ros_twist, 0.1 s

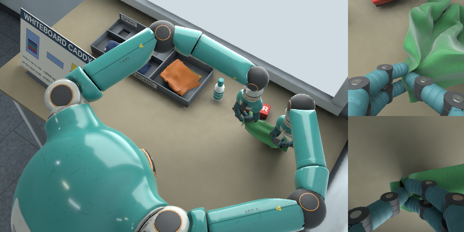R 596 -184 152, 7 0 -100, -18 98 -1, 0, tips 0 -5 146, 12 7 146, -12 5 146. L 564 -37 152, 7 1 -100, 18 -98 0, 0, tips 0 7 146, 12 -5 147, -12 -5 146. Base. Camera -79 -410 1264, 34 40 -85, 79 -62 3

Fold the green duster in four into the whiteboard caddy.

right_twist: {linear: {x: -0.034, y: 0.076, z: 0.125}, angular: {x: -0.02, y: -0.12, z: 0.13}}
right_gripper: {position: 0.000}
right_thumb: {thumb_x: 0.000, thumb_y: 0.000, thumb_z: 0.000}
right_index: {index_x: 0.000, index_y: 0.000, index_z: 0.000}
right_middle: {middle_x: 0.000, middle_y: 0.000, middle_z: 0.000}
left_twist: {linear: {x: -0.040, y: 0.078, z: 0.121}, angular: {x: 0.02, y: -0.08, z: 0.00}}
left_gripper: {position: 0.000}
left_thumb: {thumb_x: 0.000, thumb_y: 0.000, thumb_z: 0.000}
left_index: {index_x: 0.000, index_y: 0.000, index_z: 0.000}
left_middle: {middle_x: 0.000, middle_y: 0.000, middle_z: 0.000}
cmd_vel: {linear: {x: 0.000, y: 0.000}, angular: {z: 0.00}}
